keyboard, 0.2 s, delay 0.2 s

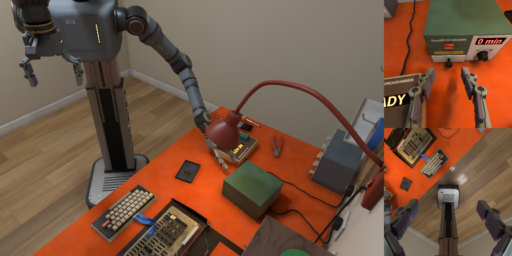R -356 377 647, 0 100 0, -99 0 -13, 106. L 202 881 859, 55 62 -56, -71 0 -70, 53. Camera 1704, 2 62 78, 100 -4 0

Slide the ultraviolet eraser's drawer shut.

L> a8 r10 w7 z17
